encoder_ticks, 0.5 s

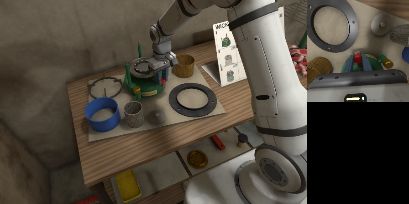R joints -7 34 101 0 45 -5, 600 68 120, 0 0 -100, -21 98 -1, 24. Torso joints 478. Base. Camera -30 349 697, 65 -24 -72, -39 -92 -5
1965,2434,3199,2043,2556,1996,24,478,0,0,2048

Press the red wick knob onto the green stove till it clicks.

1965,2461,3200,2043,2529,1996,1,478,0,0,2048
